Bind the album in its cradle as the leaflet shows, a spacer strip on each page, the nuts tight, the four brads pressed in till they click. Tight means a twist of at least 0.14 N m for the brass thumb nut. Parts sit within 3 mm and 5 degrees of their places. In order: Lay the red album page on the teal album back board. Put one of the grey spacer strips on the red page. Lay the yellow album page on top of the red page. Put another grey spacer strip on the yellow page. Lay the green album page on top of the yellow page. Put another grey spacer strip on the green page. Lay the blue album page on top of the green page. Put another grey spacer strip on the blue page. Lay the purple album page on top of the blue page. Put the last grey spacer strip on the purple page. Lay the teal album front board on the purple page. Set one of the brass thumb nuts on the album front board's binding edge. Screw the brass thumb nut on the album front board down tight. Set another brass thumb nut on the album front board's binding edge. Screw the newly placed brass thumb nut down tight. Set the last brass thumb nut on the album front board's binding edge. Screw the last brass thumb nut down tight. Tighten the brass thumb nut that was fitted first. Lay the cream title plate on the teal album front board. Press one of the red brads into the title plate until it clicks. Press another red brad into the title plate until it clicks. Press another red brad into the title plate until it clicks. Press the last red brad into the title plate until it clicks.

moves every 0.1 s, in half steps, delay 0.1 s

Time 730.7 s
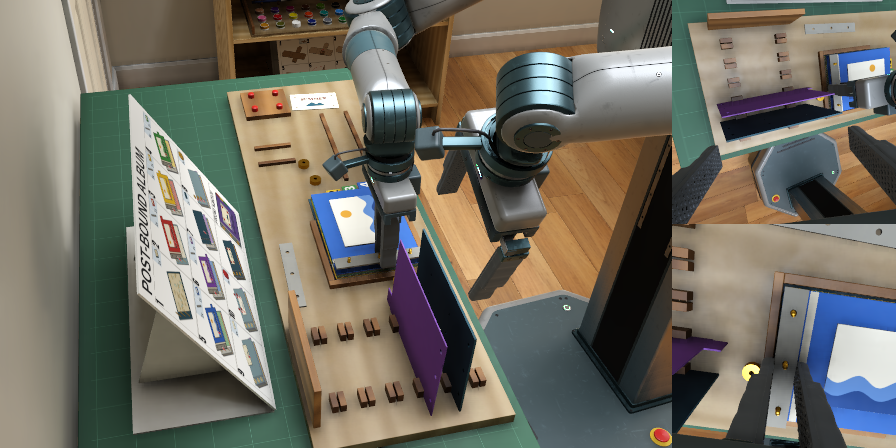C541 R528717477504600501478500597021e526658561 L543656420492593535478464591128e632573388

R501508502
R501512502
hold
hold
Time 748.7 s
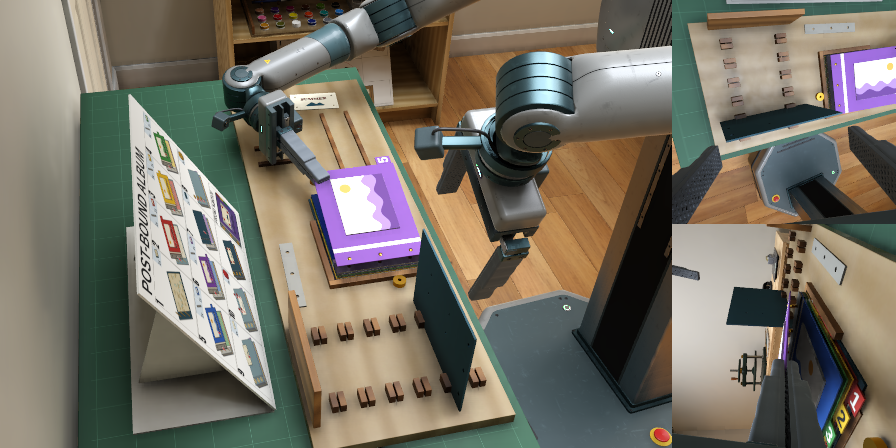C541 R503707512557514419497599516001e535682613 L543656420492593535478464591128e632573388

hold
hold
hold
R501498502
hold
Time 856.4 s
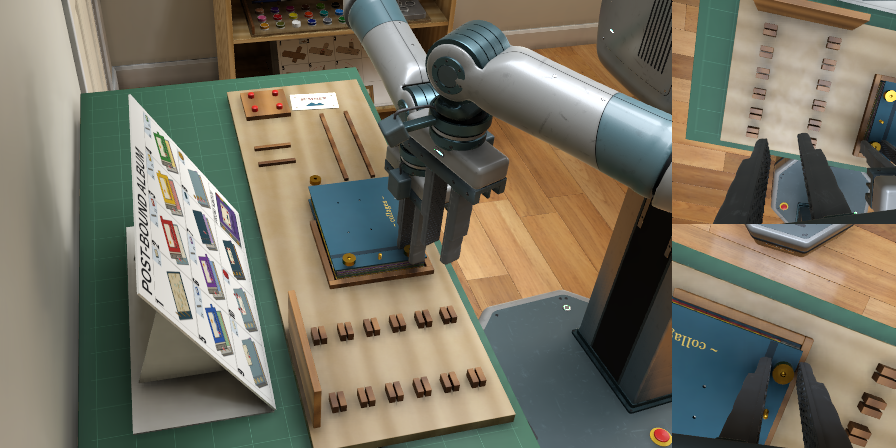C541 R538716478500600500561500421027e520633560 L539671432500600500446500584029e610610385

R502498503500344500500
R501498502500354500500
R502498503500396500500
R499498503500442500473
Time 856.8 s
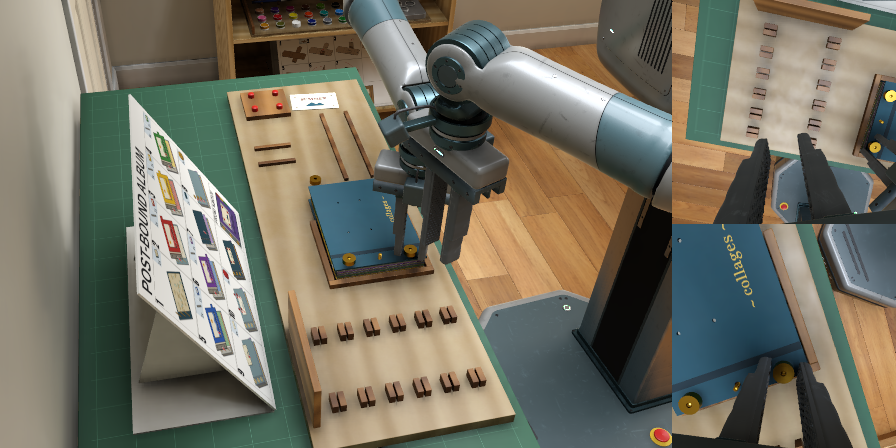C541 R538716478500600500600500492027e520631560 L539671432500600500446500584029e610610385

hold
hold
hold
hold
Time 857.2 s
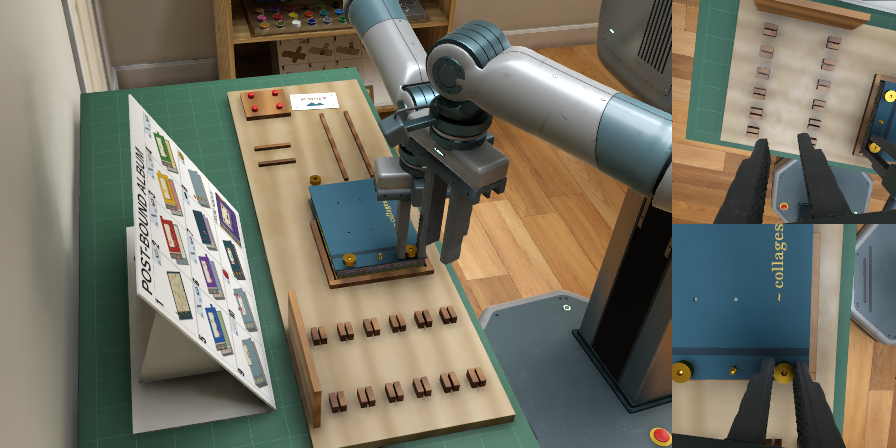C541 R538716478500600500600500509020e520631560 L540671432500600500446500584029e610610385

hold
R501498502500546500500
R502498503500594500500
R502498503500632500500
R502498503500646500500
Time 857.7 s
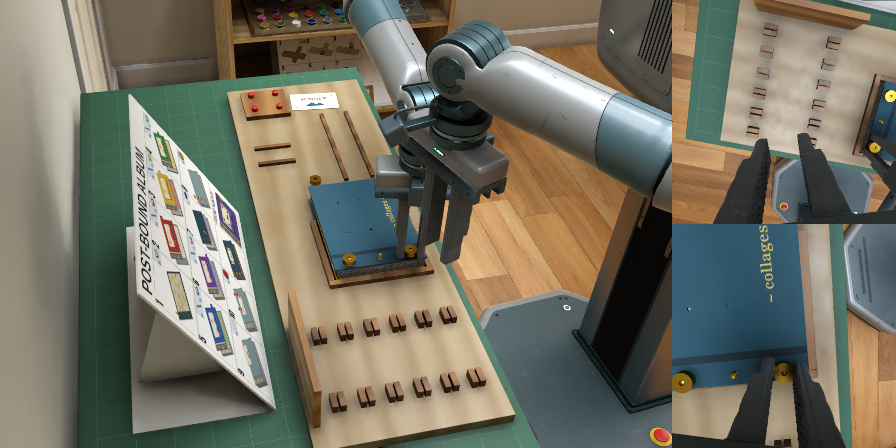C541 R538716478500600500598500480020e520632560 L539671432500600500446500584029e610610385

R502498503500650500500
R502498503500652500500
R502498503500654500500e502510499
R502498503500654500500
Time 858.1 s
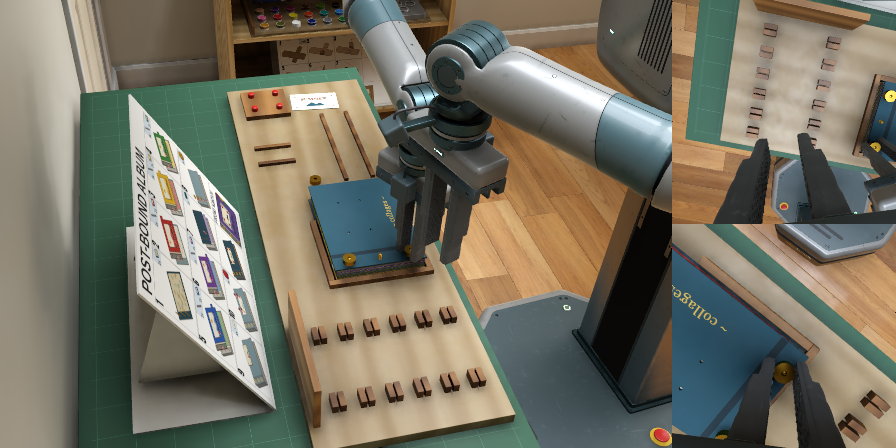C541 R537716479500600500553500415020e520634561 L539671432500600500446500584029e610610385

R503498501500654500500
R501498502500654500500
R501498502500654500500
R501498502500654500500
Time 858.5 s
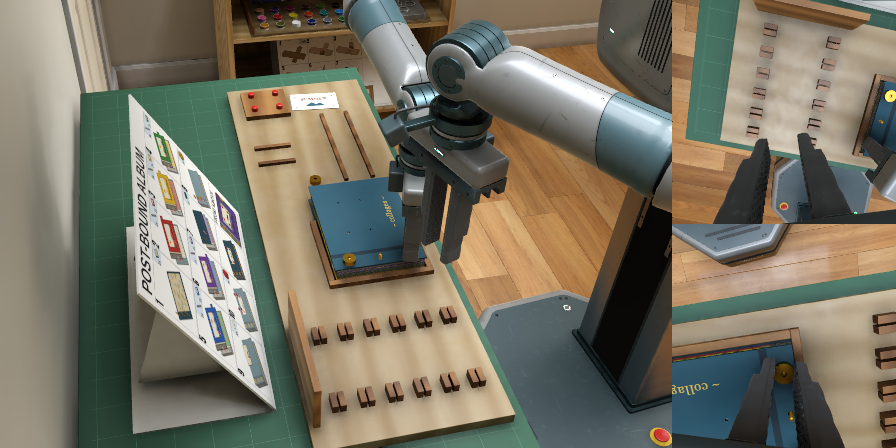C541 R538716479500600500472500404019e520636561 L539671432500600500446500584029e610610385

R501498502498654501500
R501498502498656501500
R501498502498656501500
R501498502500656500500
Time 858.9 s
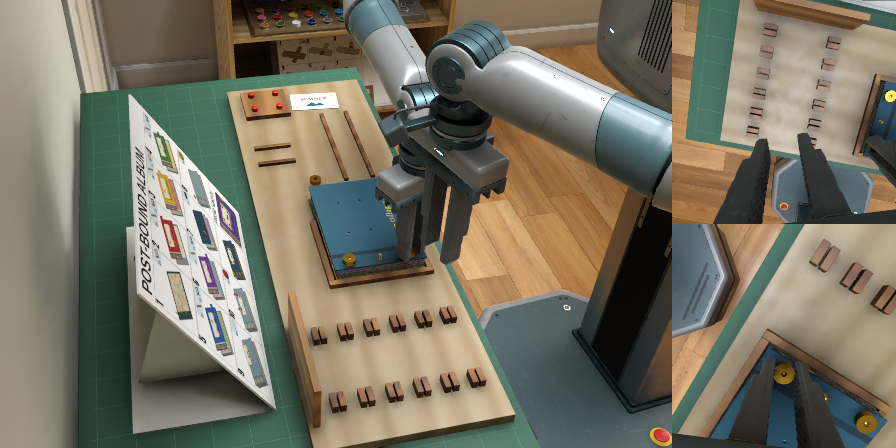C541 R538716479500600500410500457019e521638561 L539671432500600500446500584029e610610385

R501498502500654500500
R501498502500654500500
R501498502498654501500
R501498502498656501500
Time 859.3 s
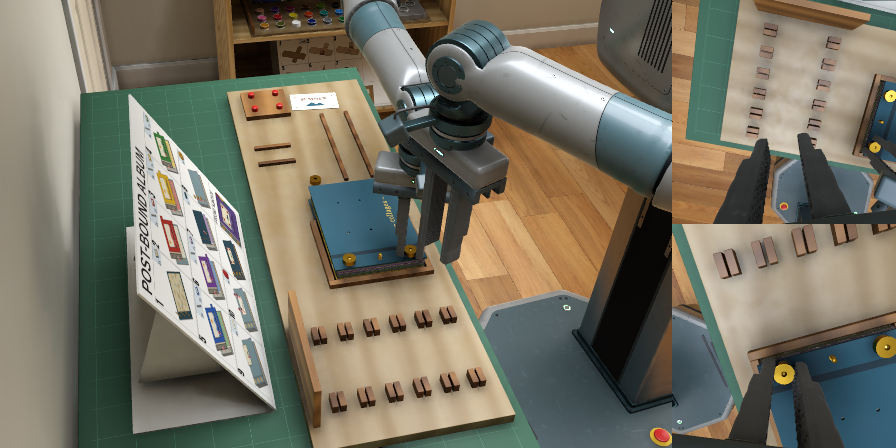C541 R538716479500600500408500539019e521642562 L539671432500600500446500584029e610610385

R501498502498656501500
R501498502500656500500e504522499
R501498502500656500500
R503498501500648500500
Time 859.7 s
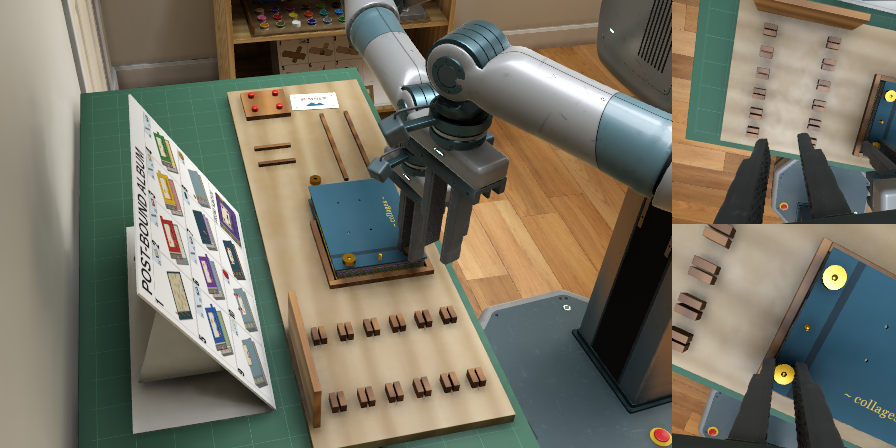C541 R537716479500600500468500595019e522646562 L540671432500600500446500584029e610610385

R503498501500608500500
R503498501500564500500
hold
hold
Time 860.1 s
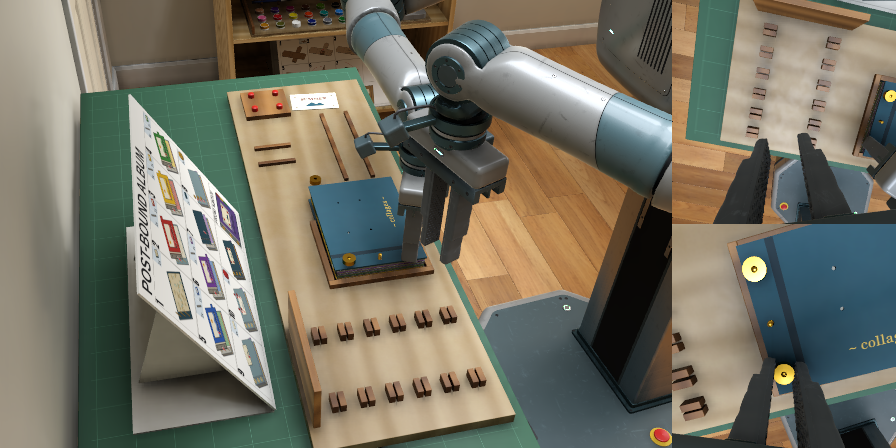C541 R537716479500600500523500597019e522648562 L539671432500600500446500584029e610610385

hold
R501498502
R501498502498506501500
R501498502498530501500
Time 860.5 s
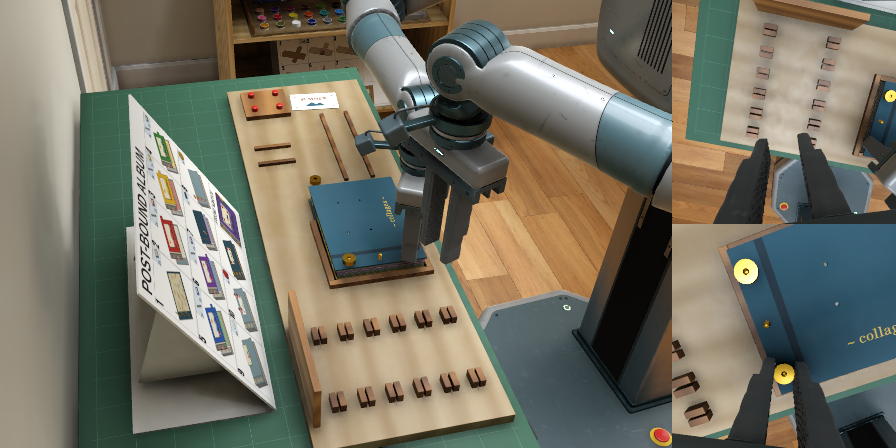C541 R538716479500600501526499597019e522648562 L539671432500600500446500584029e610610385

R501498502498552501500
R501498502500550500500
R501498502500534500500
hold
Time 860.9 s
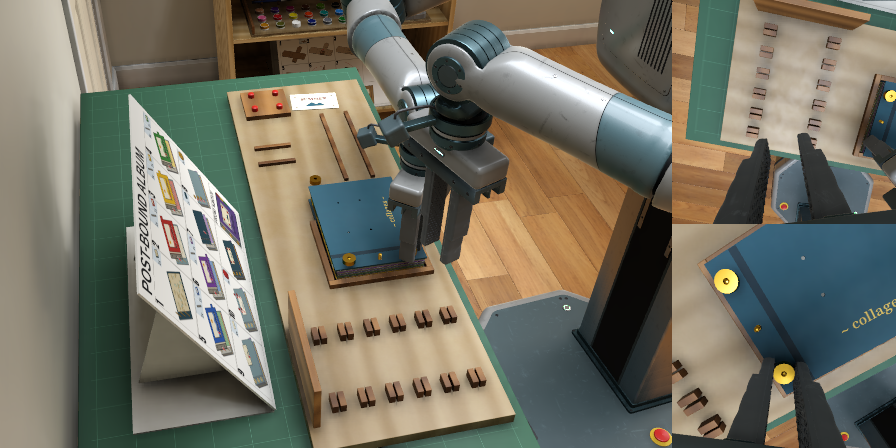C541 R538716479500600501547500588020e523649562 L539671432500600500446500584029e610610385

hold
hold
hold
R501498502500500500510
R501498502500500500509
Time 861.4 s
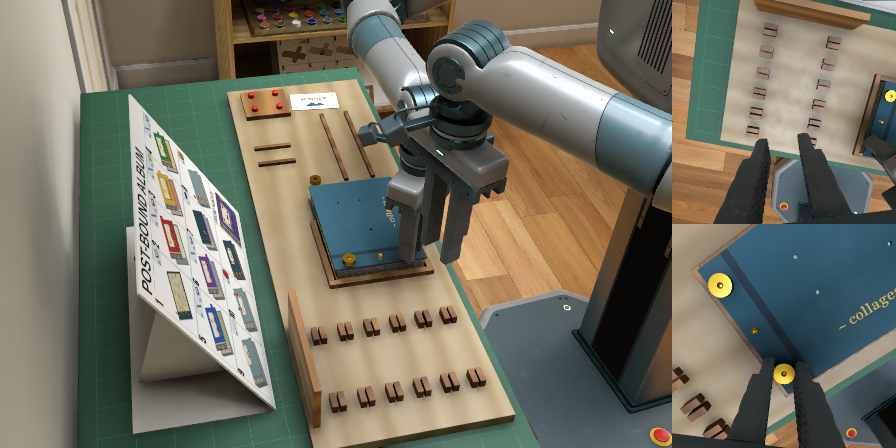C541 R538716479500600501550500587020e523650562 L539671432500600500446500584029e610610385

hold
hold
R501496504
R498482508498494501500
R491470516498484501505
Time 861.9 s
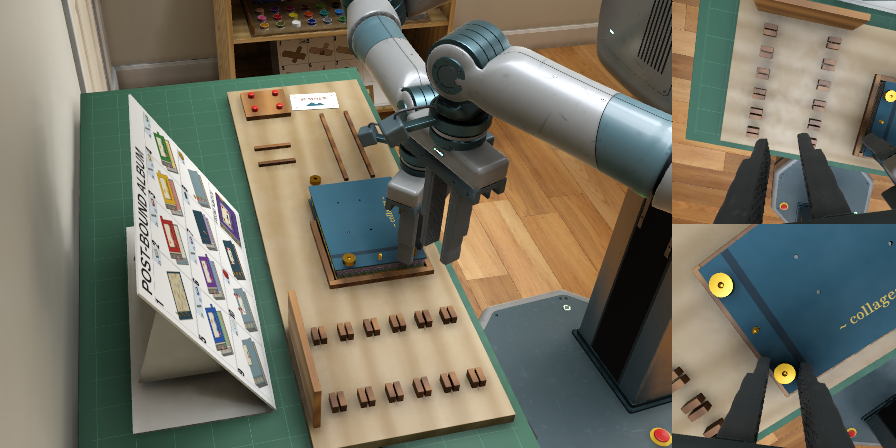C541 R537716479500600501550499587029e523649562 L539671432500600500446500584029e610610385

R472464541499452498500
R454468568500418500500e473460567
R437478592500390500500e467448590
R429484602500376500500
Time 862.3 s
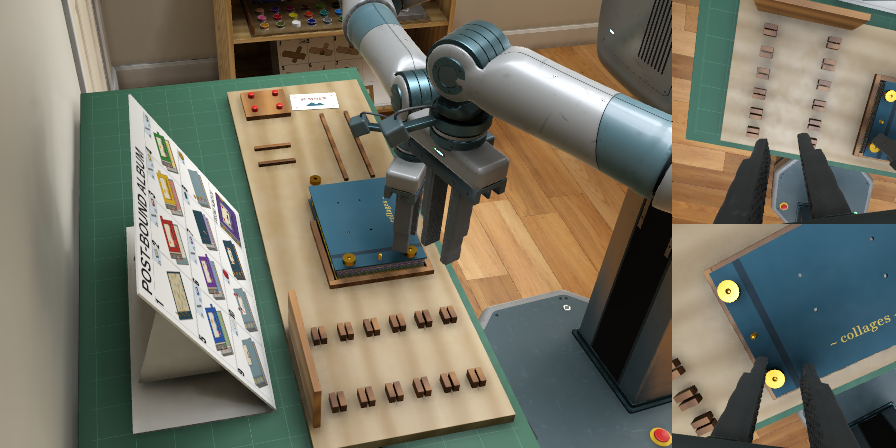C541 R533711485500600500523500597034e519643571 L539671432500600500446500584029e610610385

R427490606500372500500
R427494606502370499500
R427494603500370500500
R427496603500372500500
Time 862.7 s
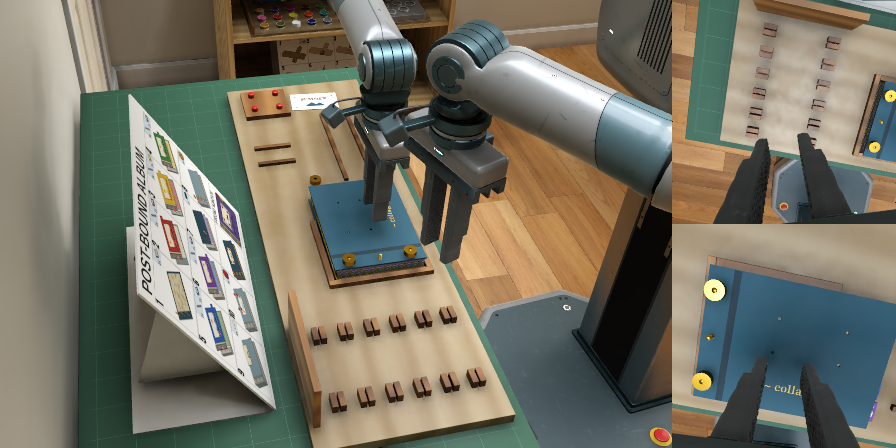C541 R521710501500600500455500589034e515638588 L539671432500600500446500584029e610610385

R427496603500372500500
R427496603500374500500
R429494602500374500500
R435504596500374500500
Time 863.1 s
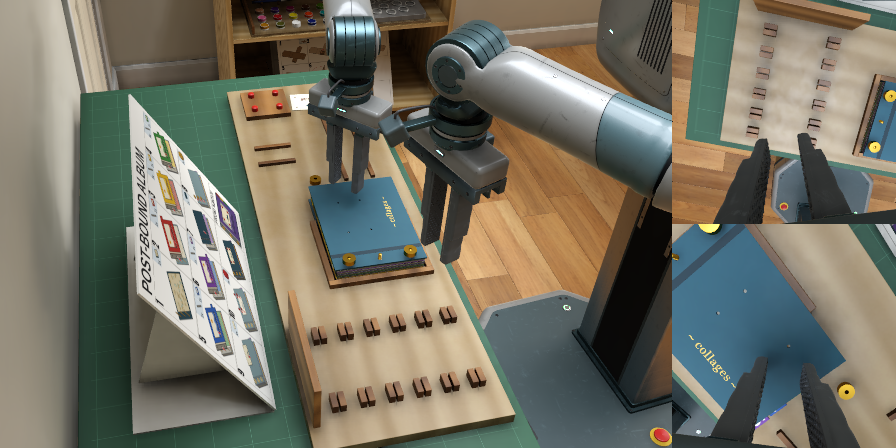C541 R509710517500600499408500540034e515635604 L539671432500600500446500584029e610610385

R441516587500374500500
R456528567501388502500
R472532544501412502500
R486526522501442502500
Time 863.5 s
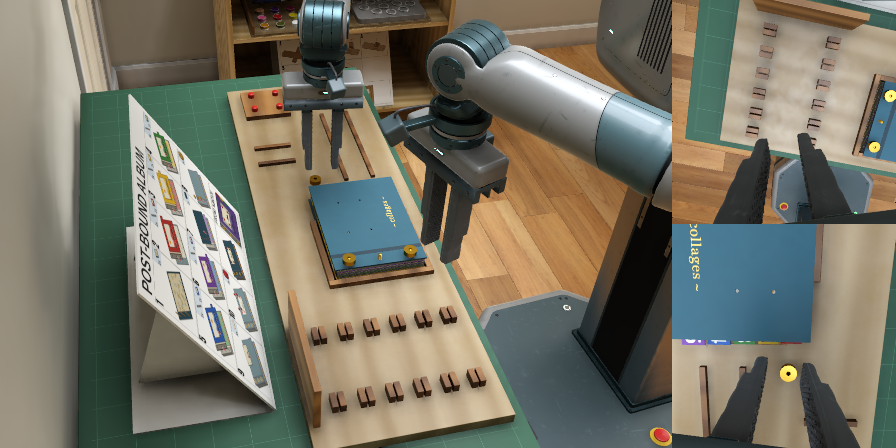C541 R500712530500600499403500476034e517635614 L539671432500600500446500584029e610610385

R494516509
R498506504500486500500
hold
hold
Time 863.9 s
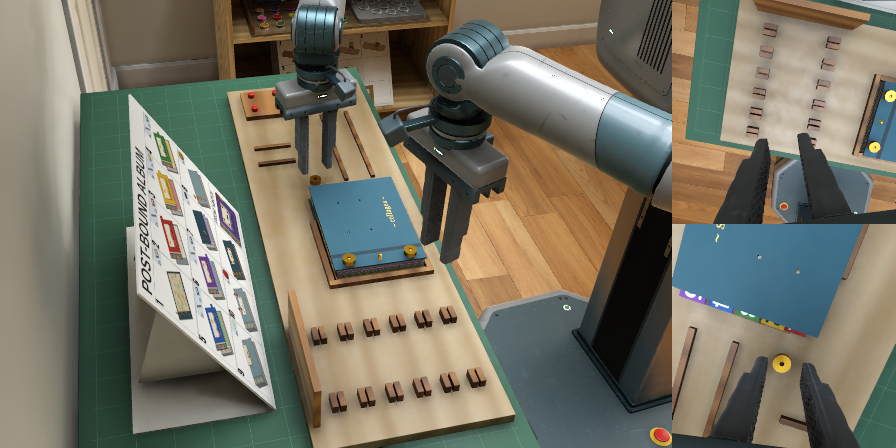C541 R499715531500600500409500458034e517636614 L539671432500600500446500584029e610610385

hold
R504512502e499502491
R505526504
R505540504
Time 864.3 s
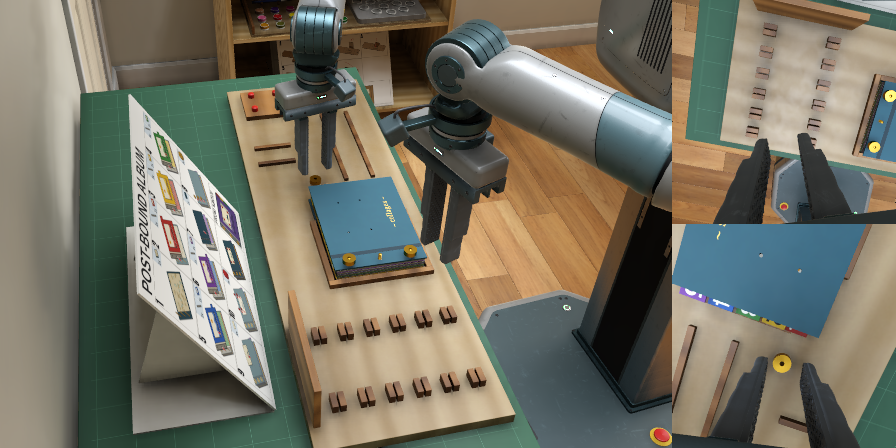C541 R499717532500600500409500457034e517636614 L539671432500600500446500584029e610610385

R503544505
R503534505
R502520503
R501508502
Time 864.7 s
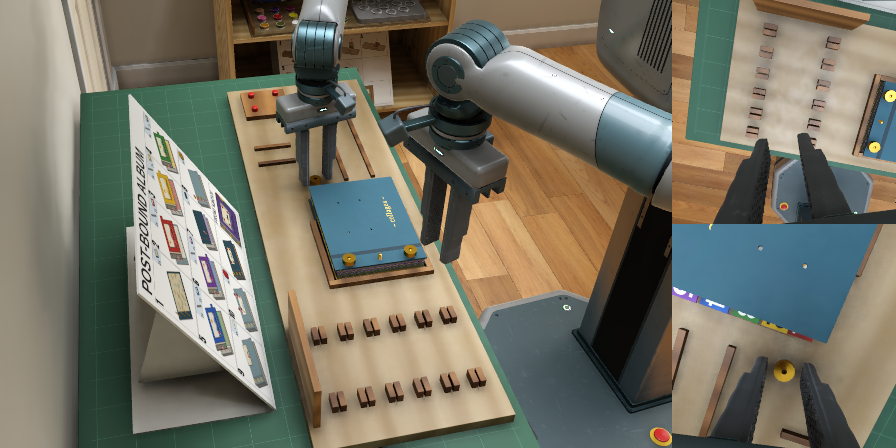C541 R499723532500600500409500458034e517639614 L539671432500600500446500584029e610610385

hold
hold
R503498501500500500466
hold
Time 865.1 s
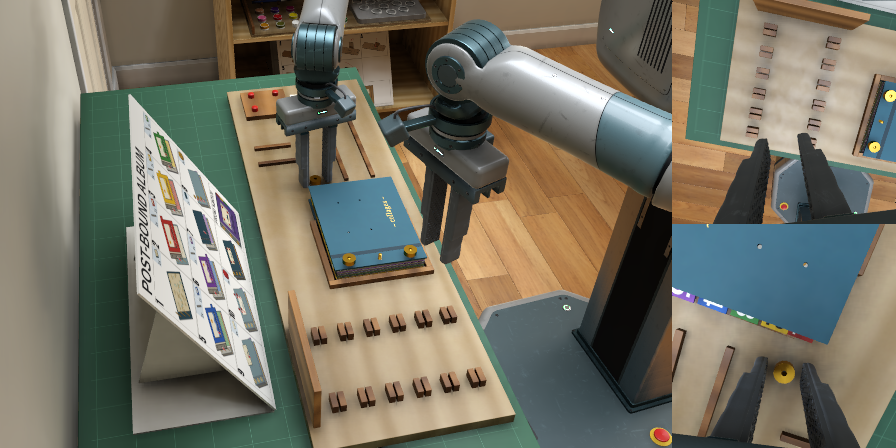C541 R499723532500600500409500458019e517639614 L539671432500600500446500584029e610610385

hold
R501498502
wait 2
R501478502500494500500
R503454501500484500500
R508428490500464500500
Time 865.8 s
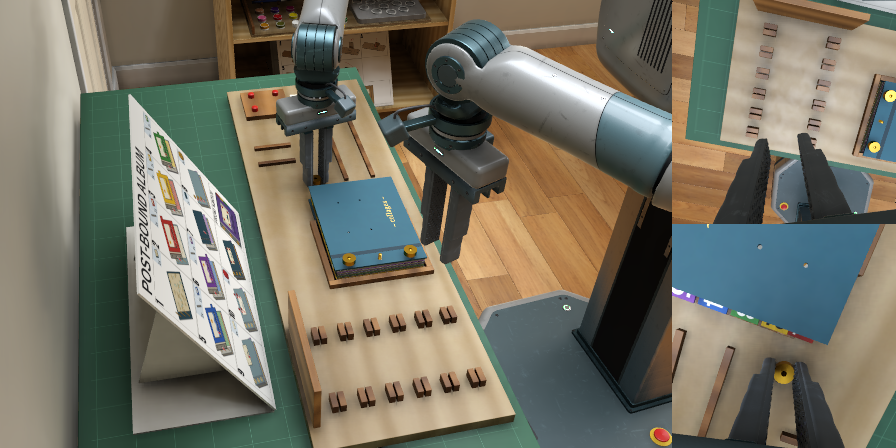C541 R499722532500600500410500456019e517638614 L539671432500600500446500584029e610610385

R515416475500442500500
R527426450500418500500
R537446426500396500500
R546468408500382500500
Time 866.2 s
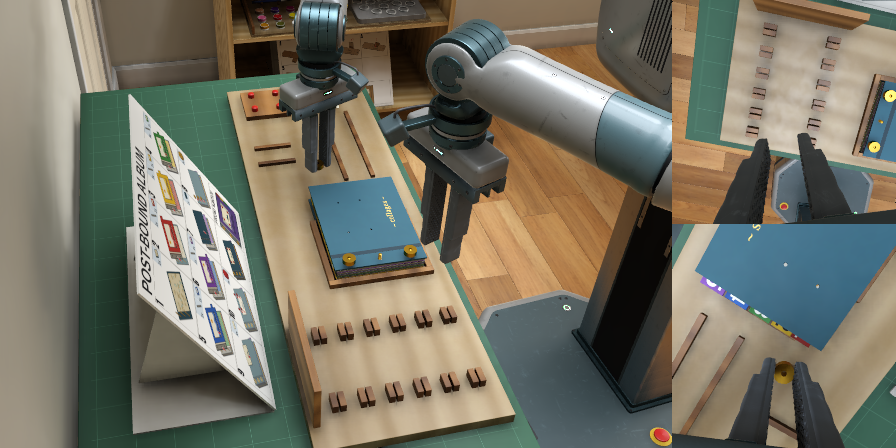C541 R501710527500600500429500430019e516632609 L539671432500600500446500584029e610610385

R549480398500374500500
R551486395500370500500
R553486393500368500500
R555486392498366501500e503488387
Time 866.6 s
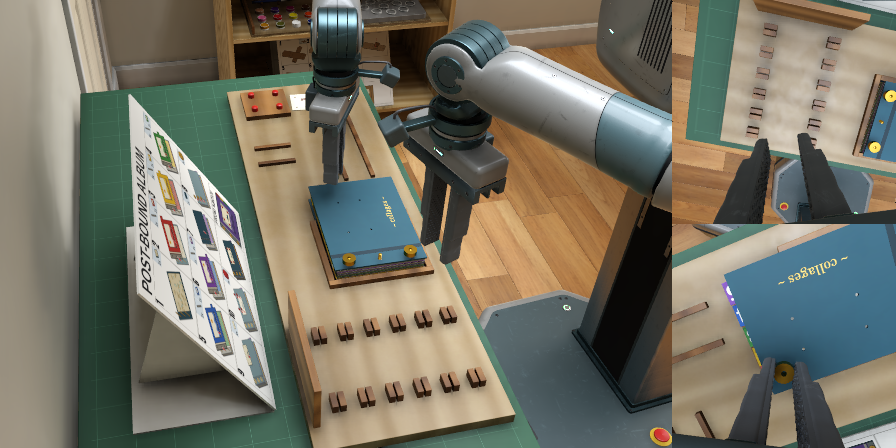C541 R509707511501600500490500401019e514630594 L539671432500600500446500584029e610610385

R554486391498366501500
R554486391498366501500
R553488393498368501500
R551488397498372501500
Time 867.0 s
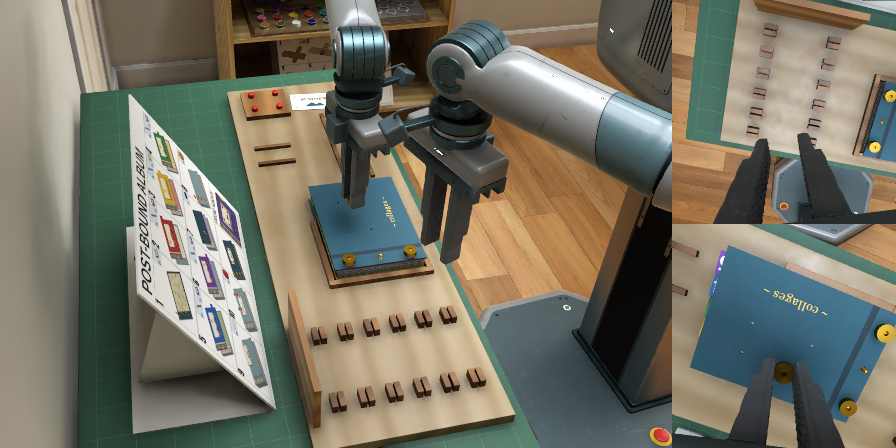C541 R517705494500600500559500419019e516628576 L539671432500600500446500584029e610610385

R548488404498380501500
R539490422498402501500
R529492444498428501500
R517494469498458501500
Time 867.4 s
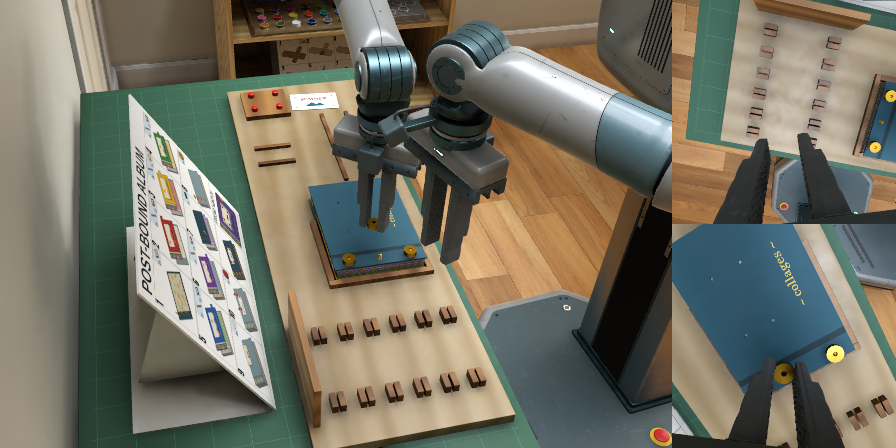C541 R524704479500600500595500469019e519627562 L540671432500600500446500584029e610609385

hold
hold
R501498502500498500500
hold
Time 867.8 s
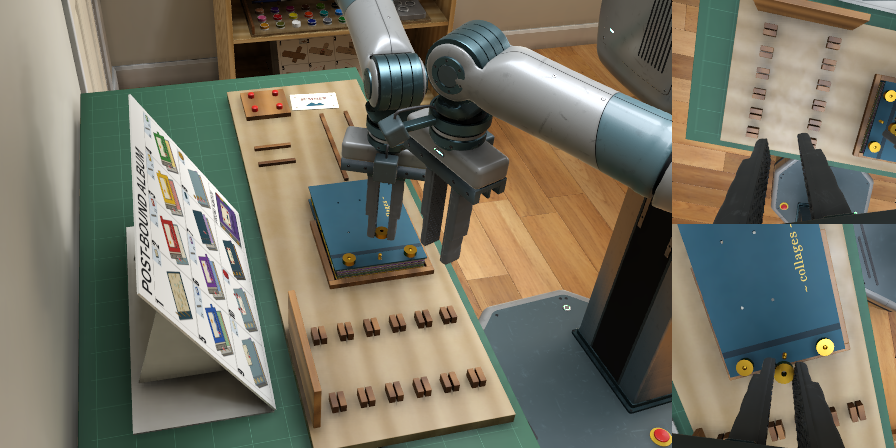C541 R525704476500600500598500482019e520627561 L539671432500600500446500584029e610609385

hold
R502512503500494500500
R502526503500488500500
R503544505500482500500
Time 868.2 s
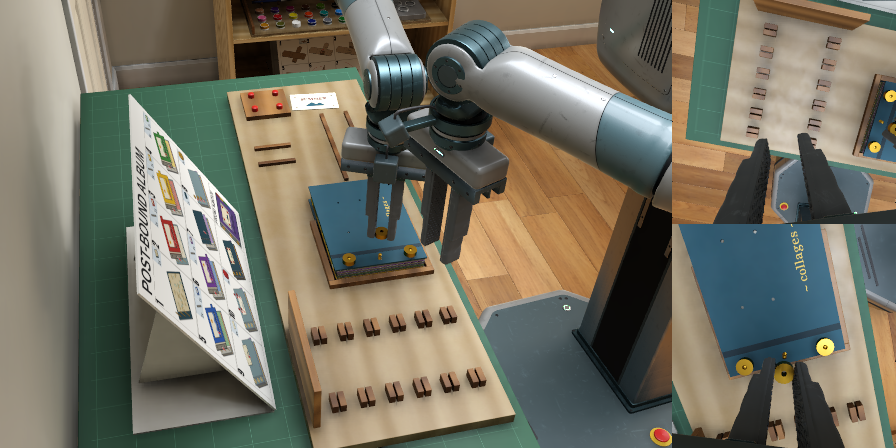C541 R525705476500600500599500484019e520628560 L540671432500600500446500584029e610609385

R502552503500480500500
R502550503500484500500
R502538503
R502526503
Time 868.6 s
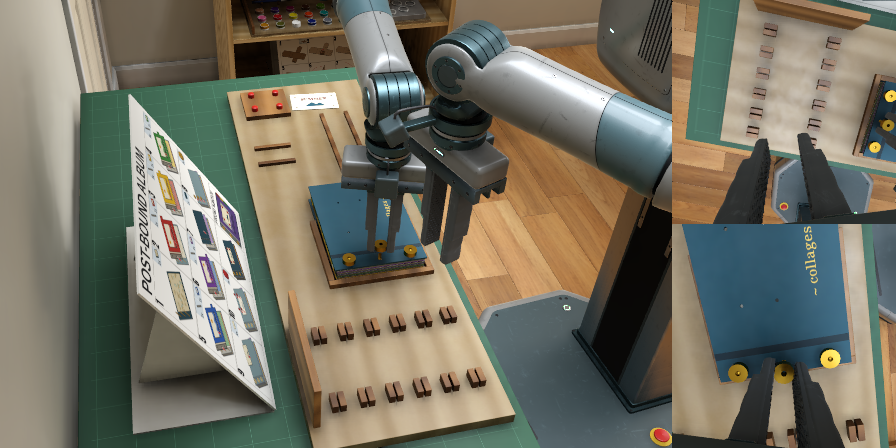C541 R525712476500600500600500493019e520633560 L539671432500600500446500584029e610609385

R502516503498498501500
hold
hold
hold
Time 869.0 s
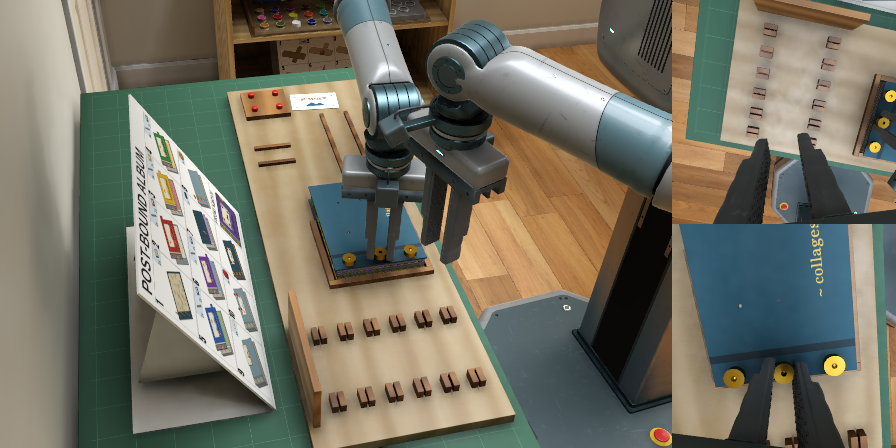C541 R525715476500600500600500494019e520634560 L540671432500600500446500584029e610609385

R501502502500548500500
R502502503500596500500
R502502503500634500500
R502502503500648500500
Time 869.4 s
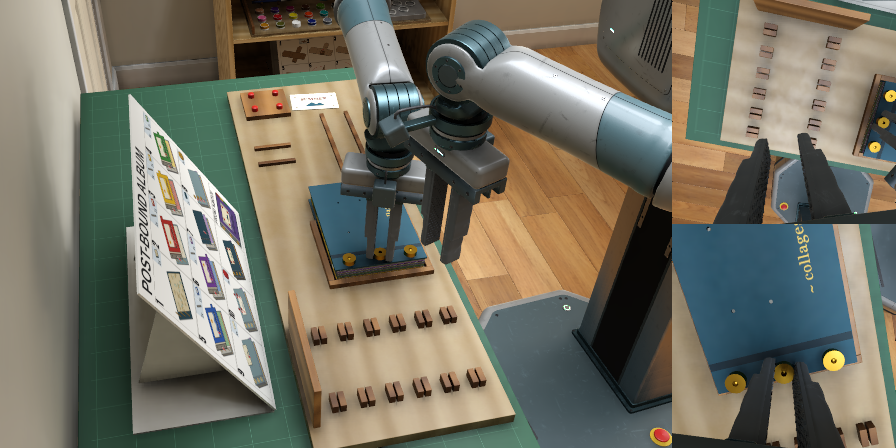C541 R525715476500600500594500467019e520634560 L540671432500600500446500584029e610610385

R502502503500654500500
R501502502500656500500
R501502502499658498500
R501502502499658498500
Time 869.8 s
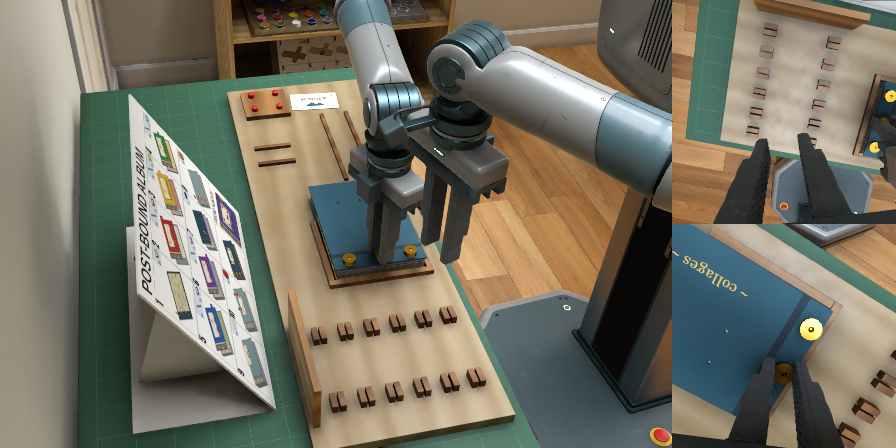C541 R525715476500600500539500408019e521636560 L540671432500600500446500584029e610610385

R502502503500658500500
R502502503500658500500
R502502503500658500500
R502502503500658500500
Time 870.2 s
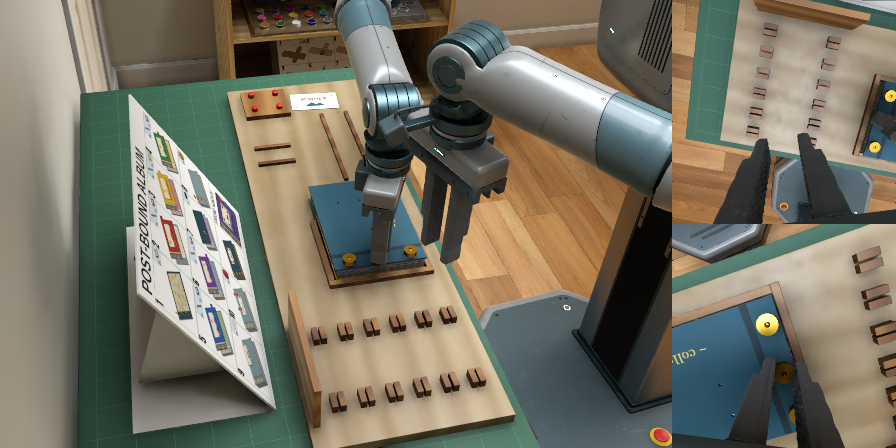C541 R525715476500600500456500410019e521639560 L539671432500600500446500584029e610610385

R502502503500658500500
R502502503498658501500
R502502503498658501500
R502502503500658500500
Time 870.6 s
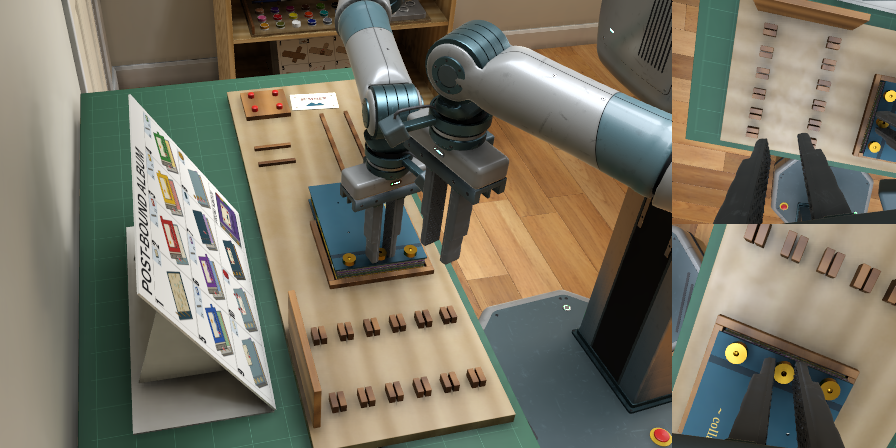C541 R525715476500600500403500474019e521641561 L539671432500600500446500584029e610609385

R502502503499658498500
R502502503500658500500
R502502503500658500500
R502502503500660500500
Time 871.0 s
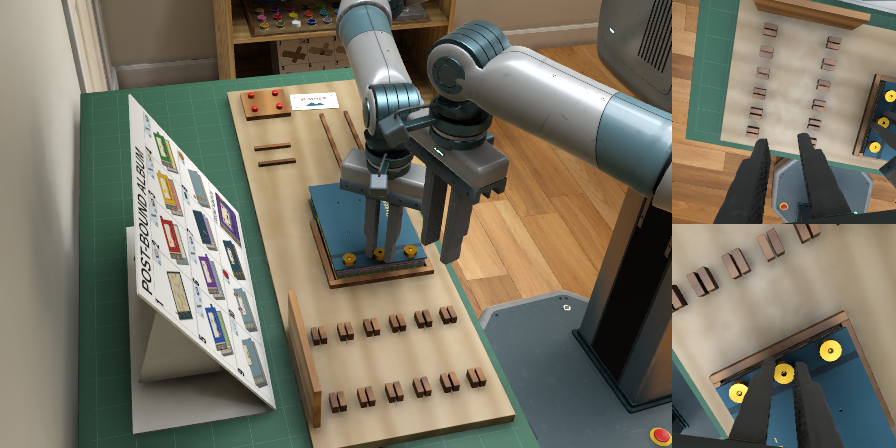C541 R525715476500600500417500556019e522645561 L539671432500600500446500584029e610609385

R502502503500660500500
R502502503500658500500
R502502503500658500500
R502502503500658500500
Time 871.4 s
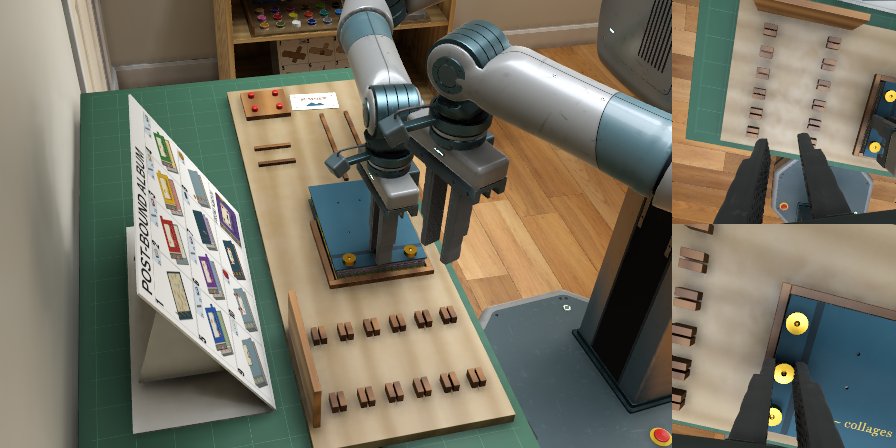C541 R525715476500600500489500599019e523649561 L539671432500600500446500584029e610609385

R502502503500658500500
R502502503500658500500
R502502503500656500500
R502502503500624500500
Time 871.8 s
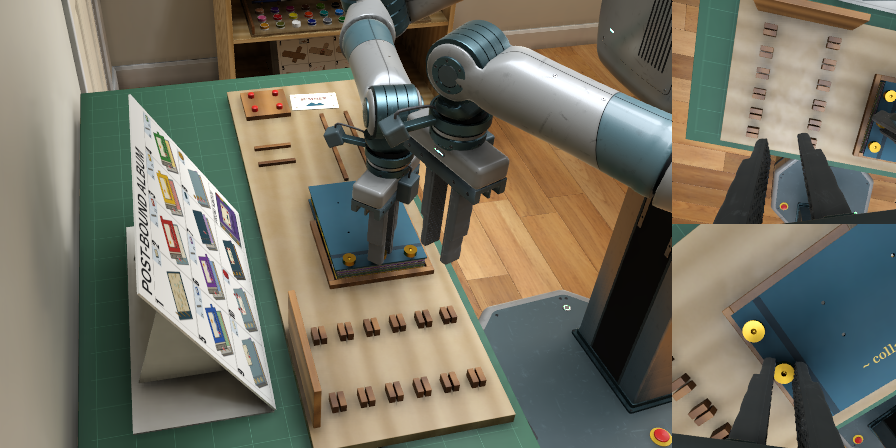C541 R525715476500600500567500574019e524654561 L540671432500600500446500584029e610609385

R502502503500578500510
R502502503500538500508
hold
hold
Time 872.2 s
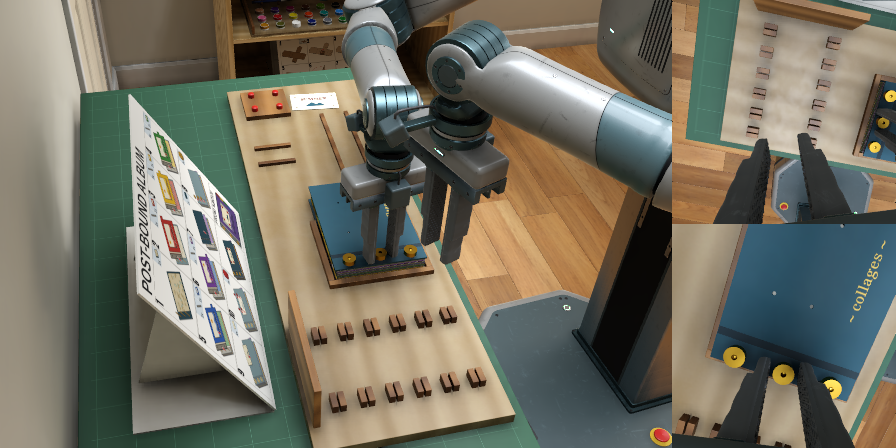C541 R525716476500600500592500538027e525656561 L539671432500600500446500584029e610610385

R501496502498500501500
R501498502500466500500
R501498502500418500500
R501498502500378500500
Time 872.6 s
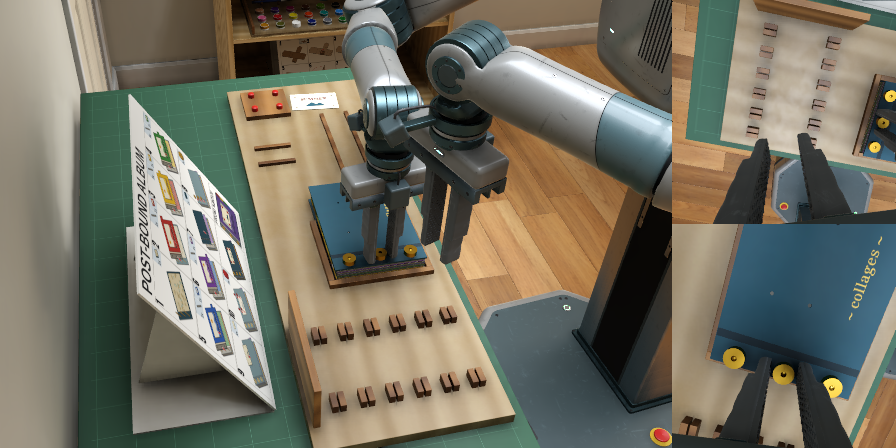C541 R525716476500600500589500545027e525655561 L539671432500600500446500584029e610609385

R501498502500356500500
R501496502500348500500
R502498503500346500500
R502496503499344498500
